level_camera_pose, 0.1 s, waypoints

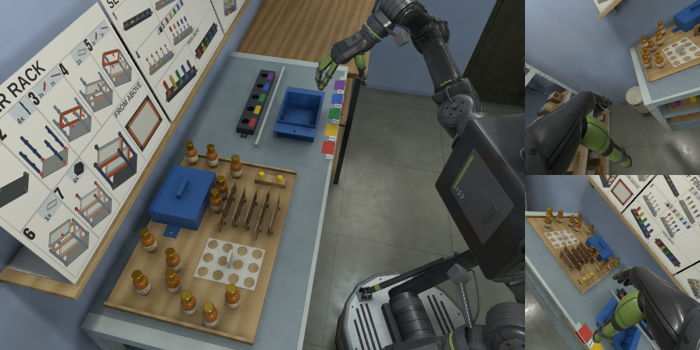R 214 611 865, 0 100 0, -99 0 -13, 96, tips 15 -12 123, 21 106 124, 4 106 125, -13 107 122, -28 104 102. L 215 699 174, -2 100 -1, 99 2 10, 96, tips 15 12 123, 21 -106 124, 4 -106 125, -13 -107 122, -28 -104 102. Base. Camera 1778, 0 75 66, 100 0 0
R554653466500600500401500487096t500500500i500500500m500500500r500500500l500500500 L554675294498600499599502510096t500500500i500500500m500500500r500500500l500500500 B500500500

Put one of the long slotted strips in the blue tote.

L555675294499600501599501513096
